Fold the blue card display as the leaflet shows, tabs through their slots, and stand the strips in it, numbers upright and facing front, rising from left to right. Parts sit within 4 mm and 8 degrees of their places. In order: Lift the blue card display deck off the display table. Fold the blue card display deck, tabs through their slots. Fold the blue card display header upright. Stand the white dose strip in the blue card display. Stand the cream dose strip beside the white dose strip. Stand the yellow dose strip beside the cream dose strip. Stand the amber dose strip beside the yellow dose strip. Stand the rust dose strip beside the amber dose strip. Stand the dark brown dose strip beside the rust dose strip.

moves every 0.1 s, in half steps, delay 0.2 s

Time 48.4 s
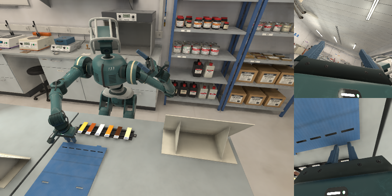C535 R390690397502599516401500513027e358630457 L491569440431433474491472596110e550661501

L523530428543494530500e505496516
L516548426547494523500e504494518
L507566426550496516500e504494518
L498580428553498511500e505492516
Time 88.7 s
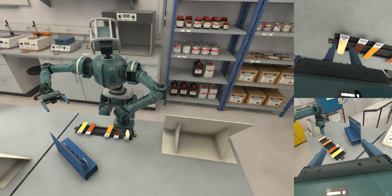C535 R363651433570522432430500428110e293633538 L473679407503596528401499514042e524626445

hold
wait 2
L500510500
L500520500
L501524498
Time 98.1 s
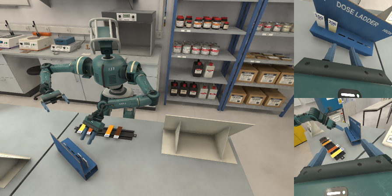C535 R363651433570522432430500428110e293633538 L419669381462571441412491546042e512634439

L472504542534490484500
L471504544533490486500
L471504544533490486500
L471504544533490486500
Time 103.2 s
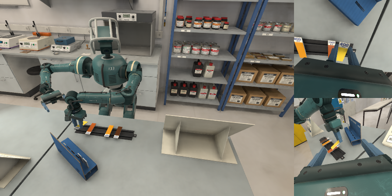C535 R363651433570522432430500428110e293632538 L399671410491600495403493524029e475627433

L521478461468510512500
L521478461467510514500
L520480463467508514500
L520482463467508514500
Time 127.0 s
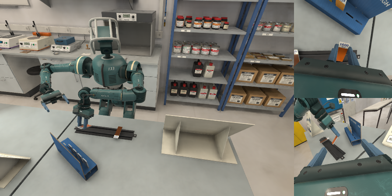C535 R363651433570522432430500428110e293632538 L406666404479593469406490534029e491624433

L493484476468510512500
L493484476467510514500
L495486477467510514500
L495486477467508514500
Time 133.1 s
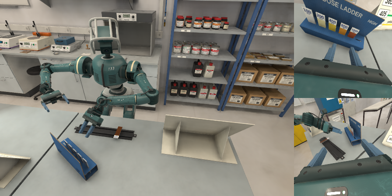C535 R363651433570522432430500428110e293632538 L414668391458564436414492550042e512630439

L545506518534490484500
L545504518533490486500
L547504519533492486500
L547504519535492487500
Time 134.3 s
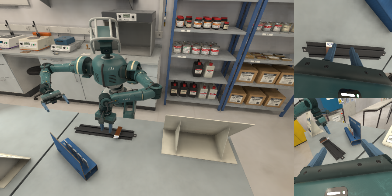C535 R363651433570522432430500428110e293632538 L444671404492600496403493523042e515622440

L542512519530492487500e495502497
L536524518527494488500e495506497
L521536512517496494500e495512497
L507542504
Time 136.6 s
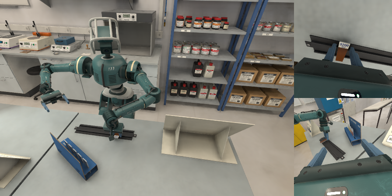C535 R363651433570522432430500428110e293632538 L456688409503596527401499513042e514629440

hold
hold
hold
hold
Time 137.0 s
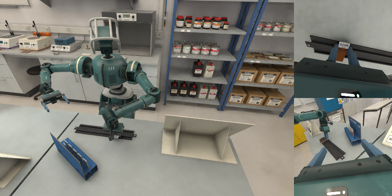C535 R363651433570522432430500428110e293632538 L456688409503596527401499514030e514629440

L498478499495500502500
L497454496488502505500
L489438494480506507500
L478436490474508511500e518464510
L462452486470508513500
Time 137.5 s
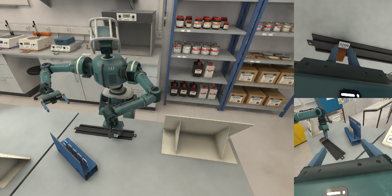C535 R363651433570522432430500428110e293632538 L456683409502597522401498515029e516627440

L453470486470508513500
L446478486467508514500
L446478486467510514500
L446476486467510514500
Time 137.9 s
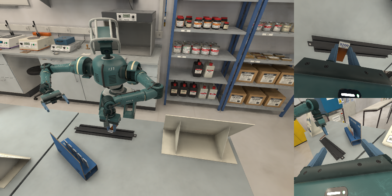C535 R363651433570522432430500428110e293633538 L449673406494600501403494522029e518622441

L447478484467508514500
L446478486467508514500
L448478487467510514500
L448480487467510514500
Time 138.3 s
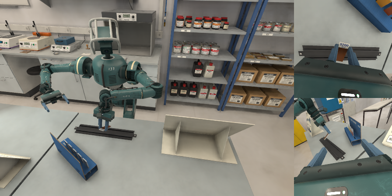C535 R363651433570522432430500428110e293633538 L437668403484596477405491530029e516621441

L448482487467510514500
L448482487467508514500
L447484489467508514500
L447486489467510514500
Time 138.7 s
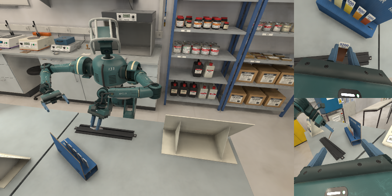C535 R363651433570522432430500428110e293633538 L426663400472586456409490539029e514622440

L447486489466510516500
L447488489466510516500
Re500498500 L447488489467510514500e477516492
L447488489467508514500
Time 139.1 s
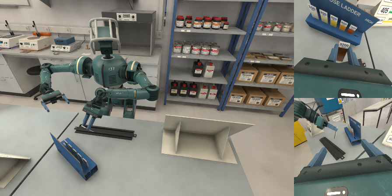C535 R363651433570522432430500428110e293633538 L414660397460569439412492547029e510624438

L448488490467508514500
L448490492467510514500
L447488489469510515500
L441492470475506512500
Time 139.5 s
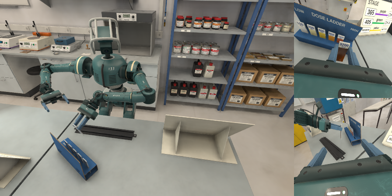C535 R363651433570522432430500428110e293632538 L402657395450548428416496555029e505629436

L439496453482504508500
L449500451489504503500
L467502461
L485506478
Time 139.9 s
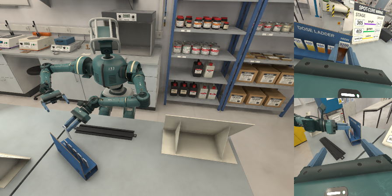C535 R363651433570522432430500428110e293632538 L390656389443530423420499559029e496635435

L497508494
L501506498
L503504499
hold
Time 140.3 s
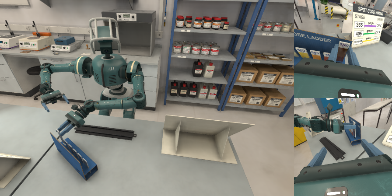C535 R363651433570522432430500428110e293632538 L385657384442528423420501560029e492636434

hold
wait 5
L500506500
L499512502
L499512502
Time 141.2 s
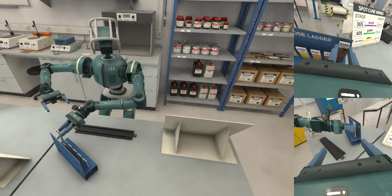C535 R363651433570522432430500428110e293632538 L386657384442528423420501560029e492637434

hold
hold
hold
L498506499
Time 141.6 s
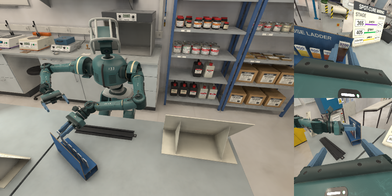C535 R363651433570522432430500428110e293632538 L386659384442528423420500560029e492638434

L500514500
L500512500
hold
hold
hold
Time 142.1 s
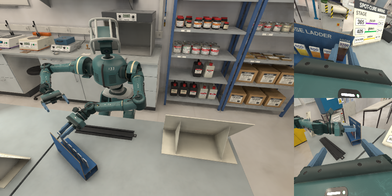C535 R363651433570522432430500428110e293632538 L386661384442528423420501560029e492639434

L500522500
L500542500
L500544500
L500536500
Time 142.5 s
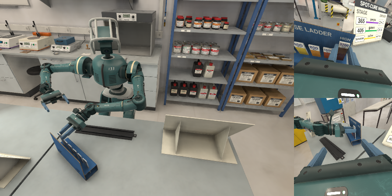C535 R363651433570522432430500428110e293632538 L385664384442528423420501560029e491640435

L499522502
L499512502500500500510
L500504500500500500504
hold
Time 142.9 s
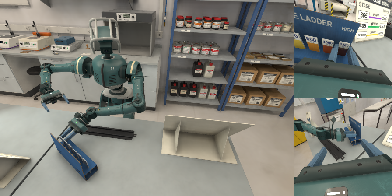C535 R363651433570522432430500428110e293632538 L385671384442528423420501560030e491645436

hold
hold
hold
hold
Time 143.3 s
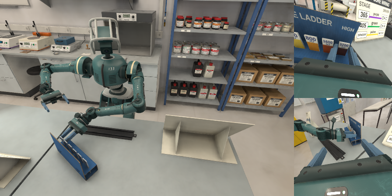C535 R363651433570522432430500428110e293632538 L385671384442528423420501560033e491645436

hold
L510496515
L524488531500500500527
L533474543
L537460548
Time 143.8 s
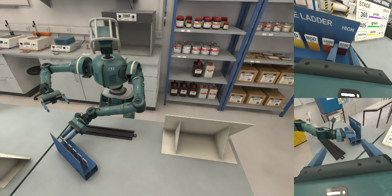C535 R363651433570522432430500428110e293632538 L386671385442528423420501560033e492645436

L543446555
L547438560
L548436563
L543442558
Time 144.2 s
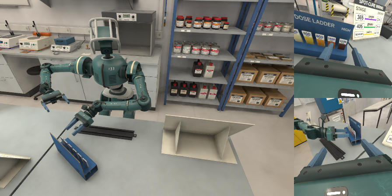C535 R363651433570522432430500428110e293632538 L394663395442528423420501560060e501642437

L535454544
L524466531
L512482516
hold
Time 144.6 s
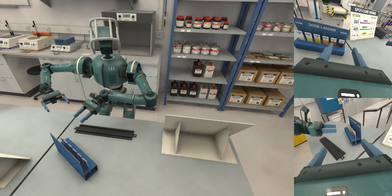C535 R363651433570522432430500428110e293632538 L403652407442528423420501560060e510635438

L500500500
L500500500
hold
hold
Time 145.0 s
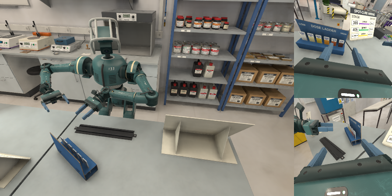C535 R363651433570522432430500428110e293632538 L405649410442528423420501560060e511634439

hold
hold
hold
hold
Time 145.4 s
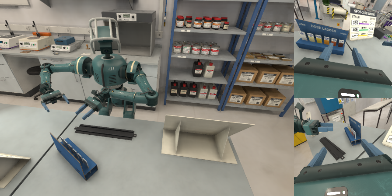C535 R363651433570522432430500428110e293632538 L405649410442528423420501560060e511634439

hold
hold
hold
hold
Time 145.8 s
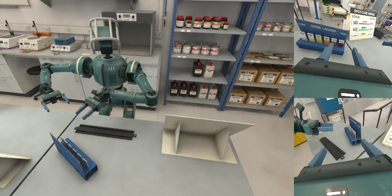C535 R363651433570522432430500428110e293632538 L405649410442528423420501560060e511634439

done
